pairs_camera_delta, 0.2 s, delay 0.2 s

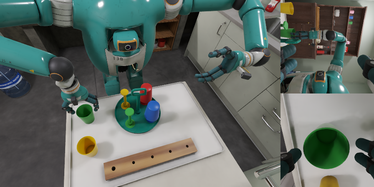R -246 68 594, -4 60 80, 96 -21 20, 77, tips 0 -46 145, 12 48 147, -12 48 146. L 232 -93 482, -96 21 -21, 4 -60 -80, 88, tips 0 53 146, 12 -52 147, -12 -52 147. Base. Camera 628, 4 -60 -80

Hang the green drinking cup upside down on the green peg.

R: position x=-1 y=+14 z=+21 rotation rx=+0.0 ry=+0.0 rz=+0.1 grip=-8 thumb thumb_x=+0 thumb_y=+1 thumb_z=+0 index index_x=+0 index_y=-8 index_z=+0 middle middle_x=+0 middle_y=-8 middle_z=+0 | L: position x=+0 y=+0 z=+0 grip=+1 thumb thumb_x=+0 thumb_y=+0 thumb_z=+0 index index_x=+0 index_y=+0 index_z=+0 middle middle_x=+0 middle_y=+0 middle_z=+0 | base forward=+0 left=+0 turn_left=+0.0
